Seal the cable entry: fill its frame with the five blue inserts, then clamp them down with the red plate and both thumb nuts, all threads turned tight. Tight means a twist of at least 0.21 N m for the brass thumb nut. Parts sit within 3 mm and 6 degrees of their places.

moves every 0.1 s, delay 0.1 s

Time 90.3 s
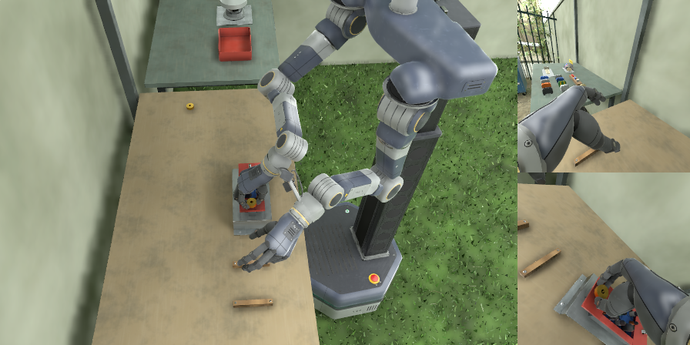C551 R491761437499600500402500481021t514528624i524563625m506565625r490543556l478542550e512720520 L490733381425566498521527594086t515504625i524403625m506403625r490460566l479461559e589750446

Rt501511498i499495499m500494498
R501499501t500504499i500498499m500498499
Rt500499500i500501500m500501500
Rt500498500i500502500m500502500
Rt500497500i500503500m500503500
Rt500496500i500504500m500504500
Rt500495500i500507500m500504500r500498504l500498504
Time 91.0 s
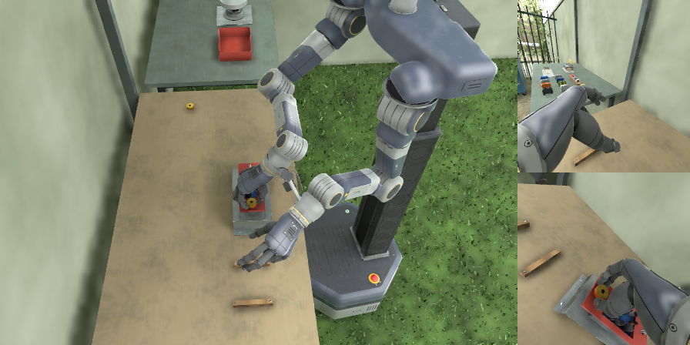C551 R491761437500600501402500481026t514526624i524565625m506568625r490543556l478542550e512720520 L490733381425566498521527594086t515504625i524403625m506403625r490460566l479461559e589750446

Rt501497500l500499503
Rr500498507l501498506
R501498501t501497500i500503500m500503500r500500504l501500503
R501489502i500503500m500503500r500500502l500500503
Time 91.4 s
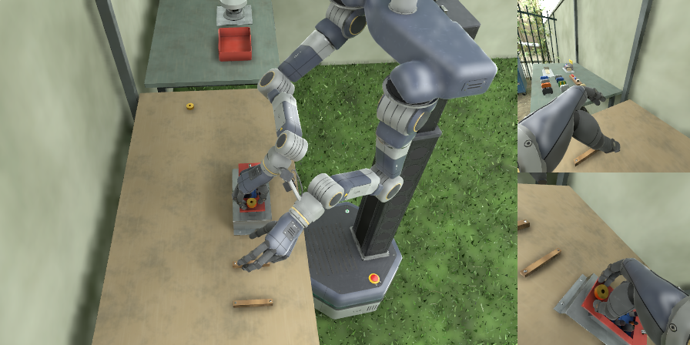C551 R492761437500600500402500481035t515522624i524572625m506572626r490541560l478540554e512720520 L490733381425566498521527594086t515504625i524403625m506403625r490460566l479461559e589750446

R499480505r500500502l500500502e493491501 L501498501500500499500
R489482524500499500500e489497520
R479490544500498500500r500500502e489507541 L500499502500500500500
R475496556500498500500r500500502l500500501e493513553
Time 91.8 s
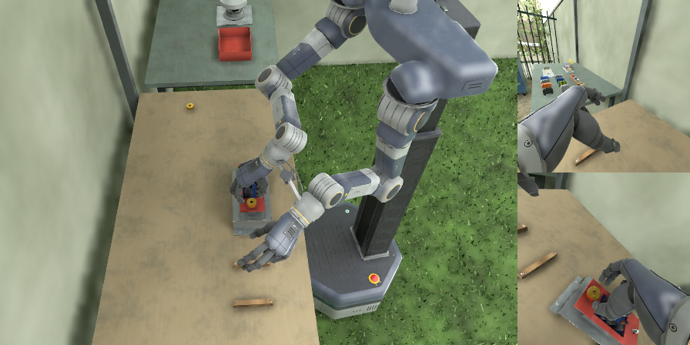C551 R489755441499600500402499480040t515519624i524575625m506575626r490541564l478540558e509719524 L491733381425566498522527594086t515504625i524403625m506403625r490460566l479461559e588750446

R473498559500498500500e499512555
R473499559500498500500r500499501e505511555
R474499557501497500500l501499501e509509554
R474500557501497500500e512507551
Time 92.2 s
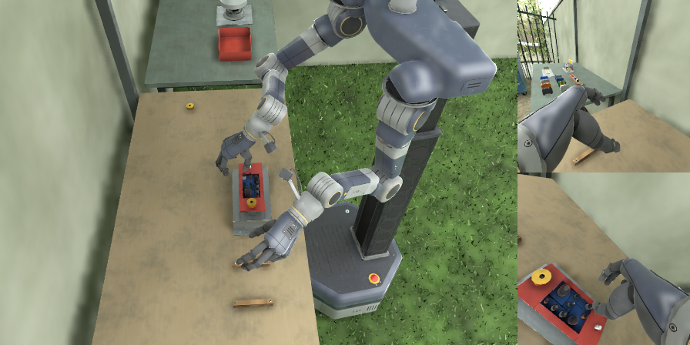C551 R478754466499600500403499477041t515519624i524575625m506575626r490541566l478540559e509724548 L490733382425566498522527594086t515504625i524403625m506403625r490460566l479461559e588750446

R473500558500498500500e516505549
R472500559500498500500e519503546 L501499500
R472499559500498500500e520500541
R473499558500498500500e520498537
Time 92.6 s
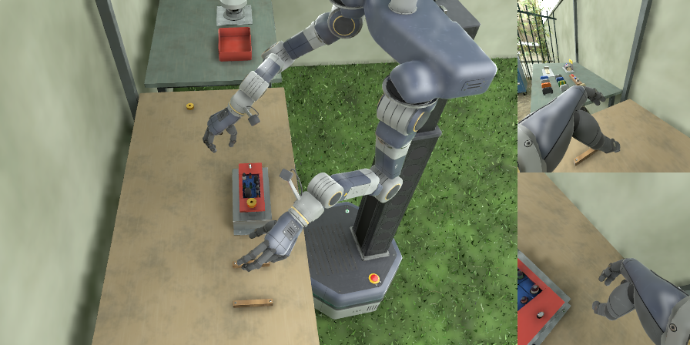C551 R466754492499600500404499473041t515519624i524575625m506575626r490540566l479539560e516727570 L490733382425566498522527594086t515504625i524403625m506403625r490460566l479461559e588750446

R473500558500498500500e519496533
R473500558501498500500e517494529
R473500558501498500500e515493525
R473501557500498500500e513492522
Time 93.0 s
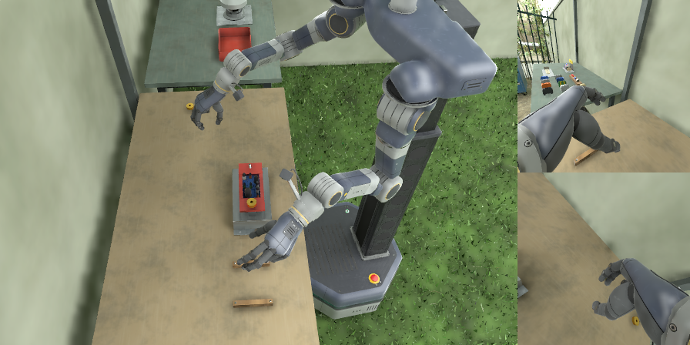C551 R454754518500600500405500469041t515519624i524575625m506575626r490540566l479539560e525726585 L490733382425566498522527594086t515504625i524403625m506403625r490460566l479461559e588750446

R473503557500498500500e510491519
R473505557500498500500e507490516
R473507557500498500500e503490513
R474512556500498501500e500491509
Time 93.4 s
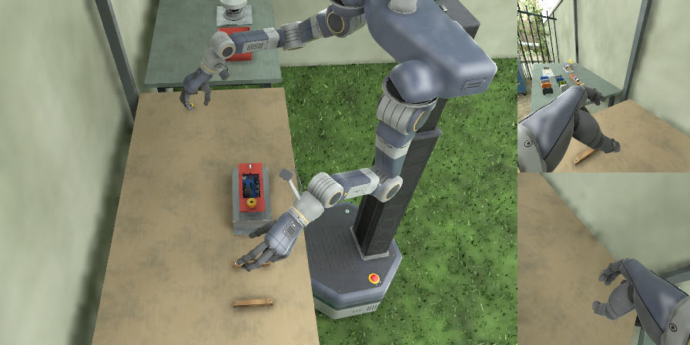C551 R442756543500600500406500466041t515519624i524575625m506575626r490540566l479539560e530722594 L490733382425566498522527594086t515504625i524403625m506403625r490460566l479461559e588750446

R475517553500497501500
R479524545
R485530534501499500500
R492527519501499500500
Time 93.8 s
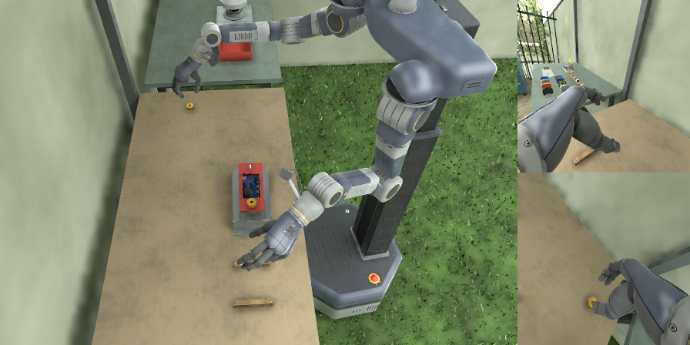C551 R430764567500600499407500463041t515519624i524575625m506575626r490540566l479539560e529719596 L490733382425566498522527594086t515504625i524403625m506403625r490460566l479461559e588750446

R498520507
R501510501
hold
hold
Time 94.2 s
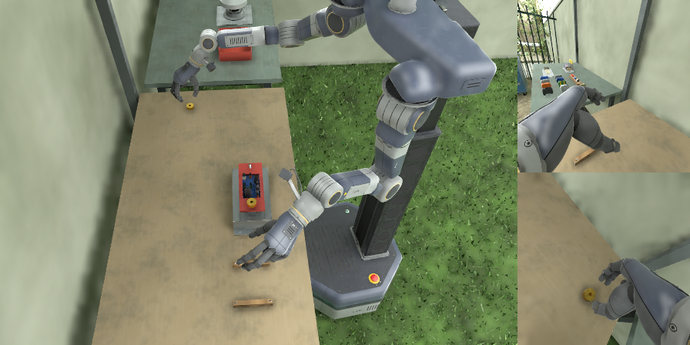C551 R428773572500600500407500462041t515519624i524575625m506575626r490540566l479539560e528720594 L490733382425566498522527594086t515504625i524403625m506403625r490460566l479461559e588750446

hold
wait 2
R501499499
R501499498
hold
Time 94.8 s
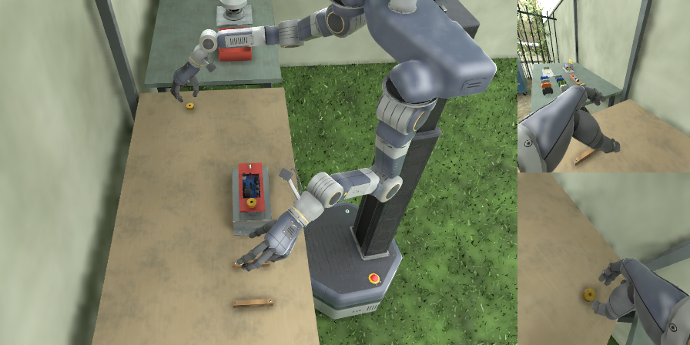C551 R428773572500600500407500463041t515519624i524575625m506575626r490540566l479539560e528720594 L490733382425566498522527594086t515504625i524403625m506403625r490460566l479461559e588750446

hold
hold
R503508499t500505500i500495500m500495500
R504518498
R503521497i500495500m500495500
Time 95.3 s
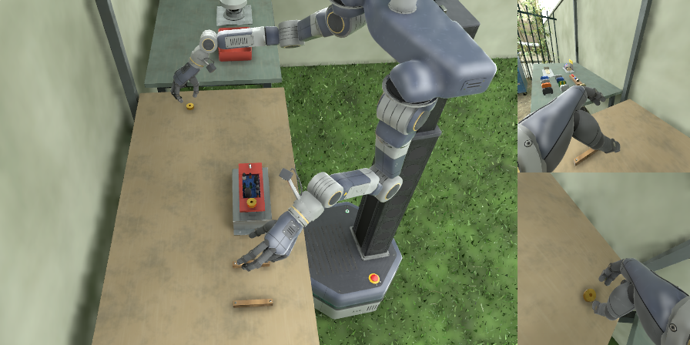C551 R428775572500600500407500463039t515520624i524574625m506574626r490540566l479539560e529721594 L490733382425566498521527594086t515504625i524403625m506403625r490460566l479461559e588750446

R502519498t500504500i500495500m500494500
R502514499t500504500i500495500m500495500e499502497
R502509499t500504500i500495500m500494500e499500499
R501503500t500504500i500495500m500497500
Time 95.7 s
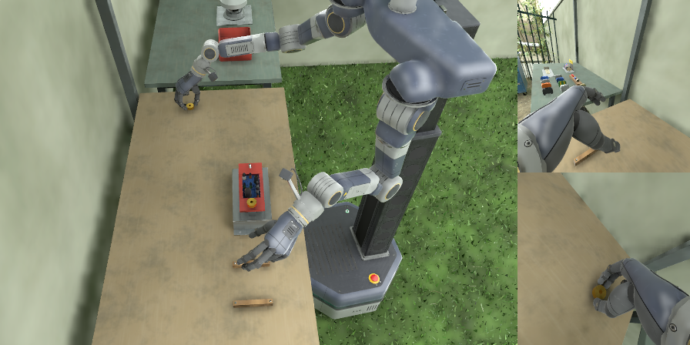C551 R429783571500600500407500462026t515525624i524567625m506566626r490540566l479539560e529723591 L490733382425566498522527594086t515504625i524403625m506403625r490460566l479461559e588750446

Rt500501500i499499500m500499500
Rt500507498i499497499m500497498r500500499l500500499
Rt501512496i499495498m500495497r500500497l500500497
Rt501515496i499493498m500493497l501500497
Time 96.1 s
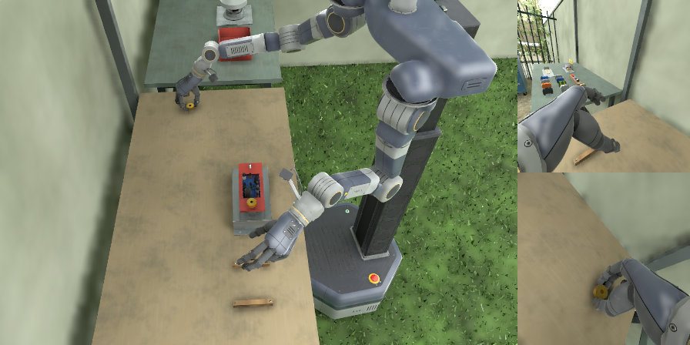C551 R429784571500600500407500463023t515526625i524565626m506564626r490540566l479539559e529723591 L490733382425566498521527594086t515504625i524403625m506403625r490460566l479461559e588750446

Rm500494498r500500497
Ri499493498r500500497l501501497
hold
R501497499m500493498r500500497l500500498
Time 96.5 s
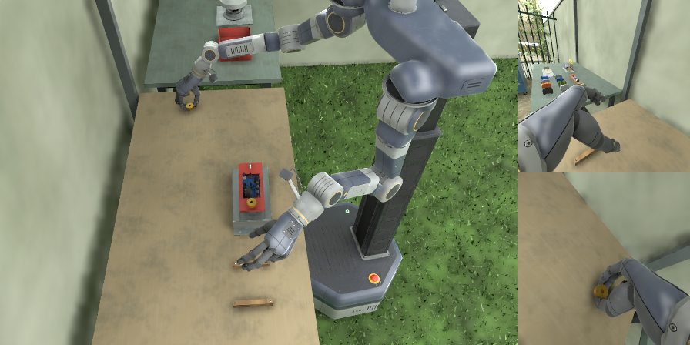C551 R429784571500600500407500463021t515528624i524565625m506564625r490540561l479540555e529723591 L490733382425566498522527594086t515504625i524403625m506403625r490460566l479461559e588750446

R501487499t501511497i499494498m500494498r500500497l500500498
R503474498t501509498m500495498l500500498
R508458489500498500500i499495499r500501498l500501498
R515449477500496500500t501510498e504490513
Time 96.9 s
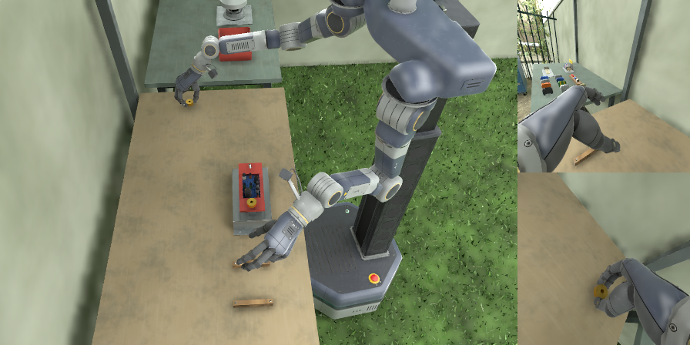C551 R430777570500600500407500462022t515527624i524565625m506564625r490540558l479540553e530722593 L490733382425566498522527594086t515504625i524403625m506403625r490460566l479461559e588750446

R524452464500493500500t501512497i499494499m500495498l500501499e506493511
R531463454500491500500t501513497i499493498m500494498r499501499l500501499e506498506
R535474447500490500500t501514497e504502501
R537482444500490499500r500501499e502505497
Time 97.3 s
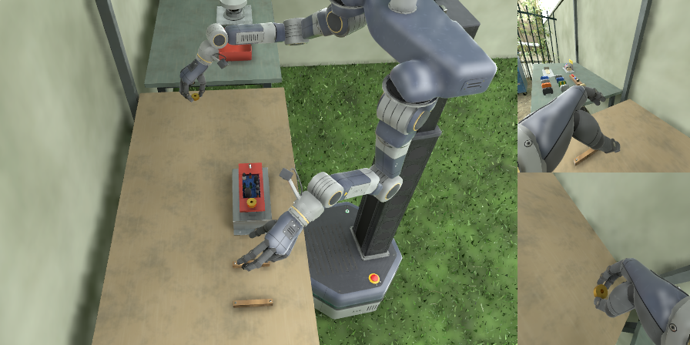C551 R440758553499600501412500452022t515527624i524564625m506564625r490541557l478541551e533720597 L490733382425566498521527594086t515504625i524403625m506403625r490460566l479461559e588750446

R538489443500490499500r500502499e499507493
R538493442499489500500e497507491
R538496442499489500500e494507488
R538498442500489500500e490506485
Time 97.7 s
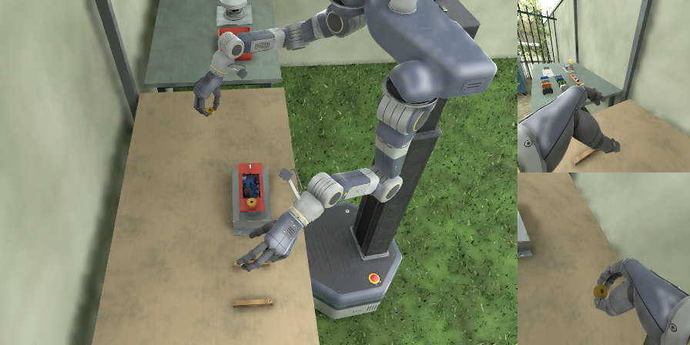C551 R456754528499600500421500439021t515528624i524565625m506564625r490543556l478541551e533723595 L490733382425566498521527594086t515504625i524403625m506403625r490460566l479461559e588750446

R538499442500489500500e487506483
R538500443500489499500e484506480
R539501443499490499500e482505476
R538501443499490500500e481504473
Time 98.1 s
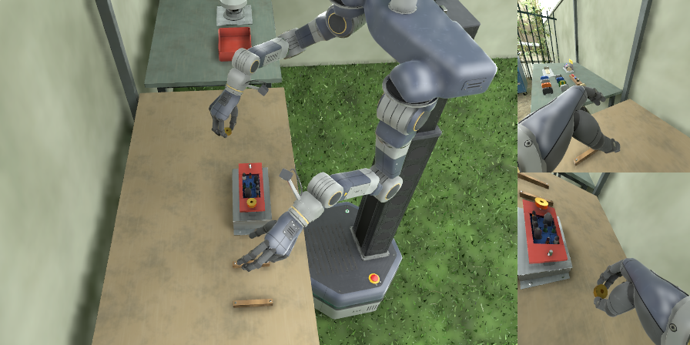C551 R473754502500600501432500426021t515528624i524565625m506564625r490543556l478541551e528726587 L490733382425566498521527594086t515504625i524403625m506403625r490460566l479461559e588750446

R536502447500490500500e481503471
R532503452500491500500e483502471
R524504465499493500500e489502478
R515505479499496500500e495502487
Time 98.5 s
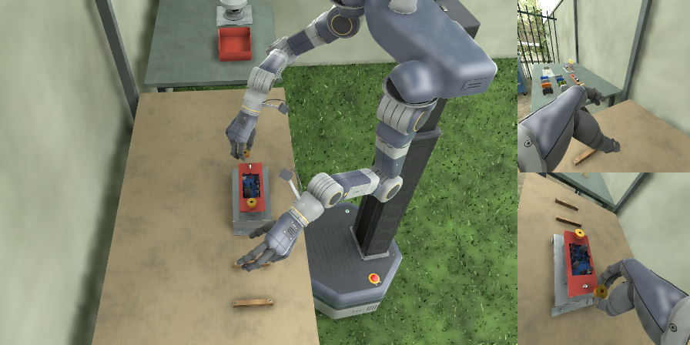C551 R487755479500600501443500418021t515528624i524565625m506564625r490543556l478541551e519727575 L490733382425566498521527594086t515504625i524403625m506403625r490460566l479461559e588750446

R507503491
Rt502509497i499495498m500496498
hold
hold
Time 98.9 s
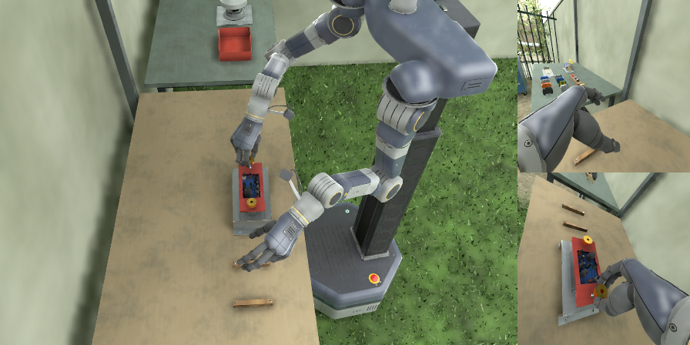C551 R490756475500600500445500416022t516527624i524565625m506564625r490543556l478541551e518728571 L490733382425566498521527594086t515504625i524403625m506403625r490460566l479461559e588750446

Ri499495499m500496499
hold
R501500501
hold
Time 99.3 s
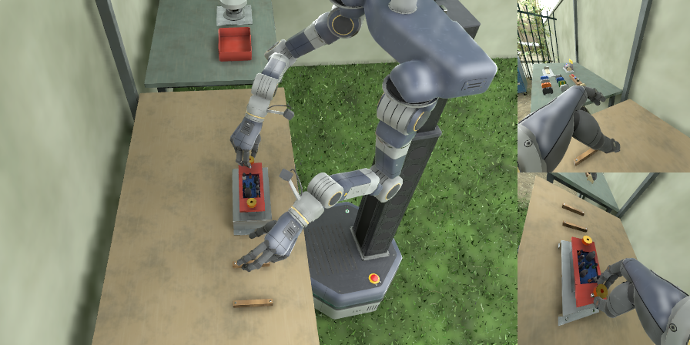C551 R489756475500600500445500416022t516528624i524565625m506564625r490543556l478541551e518728571 L490733382425566498521527594086t515504625i524403625m506403625r490460566l479461559e588750446

hold
hold
R501502502500500501500
R501505502500500502500
R501507501t500509498
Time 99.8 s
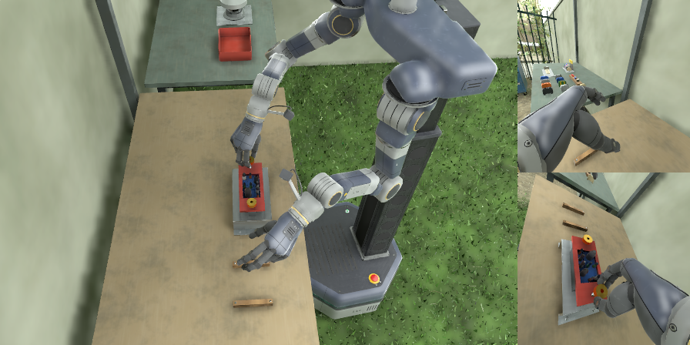C551 R489757476499600500445499416022t516528624i524565625m506564625r490543556l478541551e518728572 L490733382425566498521527594086t515504625i524403625m506403625r490460566l479461559e588750446

R502508501
R501508501
R501506500
R501503500500505500500
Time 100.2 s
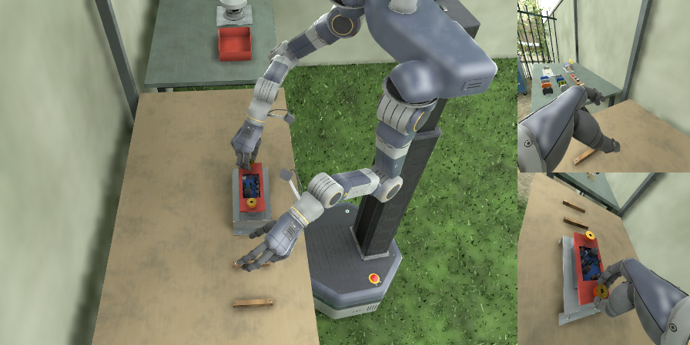C551 R489761476498600500445499416022t516528624i524565625m506564625r490543556l478541551e521730572 L490733382425566498521527594086t515504625i524403625m506403625r490460566l479461559e588750446

R501500501500513500500t500510498i499493498m500495498
R501500501500527500500t501512497m500494497
R501501500500539500500t502513497i498492498m500493497e509516472
R501500500500545501500
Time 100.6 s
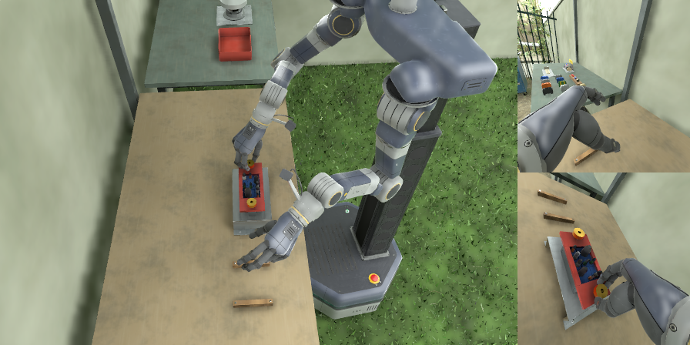C551 R490761476498600500423499436021t514528624i525565625m506564625r490543556l478541551e523734568 L490733382425566498521527594086t515504625i524403625m506403625r490460566l479461559e588750446

R501500501501543501500
R501500501500526500500e496501476
R501500501500509500500
R501500501
